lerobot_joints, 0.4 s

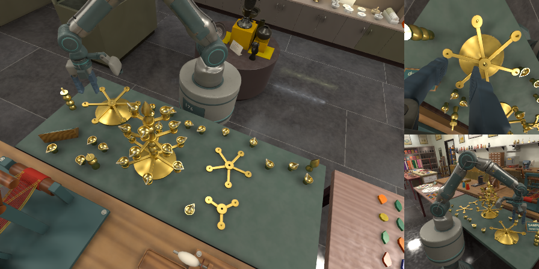R joints 37 32 96 1 55 -77, 475 -336 157, -4 4 -100, -63 77 6, 49. Torso joints 158. Base. Camera 869 425 878, -53 -26 -81, -54 83 9
{"j1.pos": 37.2, "j2.pos": 32.2, "j3.pos": 96.0, "j4.pos": 0.5, "j5.pos": 54.9, "j6.pos": -76.9, "grip.pos": 54, "t1.pos": 158.4, "forward.pos": 0.0, "left.pos": 0.0, "turn_left.pos": 0.0}

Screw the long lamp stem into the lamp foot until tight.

{"j1.pos": 41.6, "j2.pos": 42.4, "j3.pos": 74.4, "j4.pos": 0.2, "j5.pos": 63.5, "j6.pos": -78.7, "grip.pos": 54, "t1.pos": 158.4, "forward.pos": 0.2, "left.pos": 0.3, "turn_left.pos": 0.0}
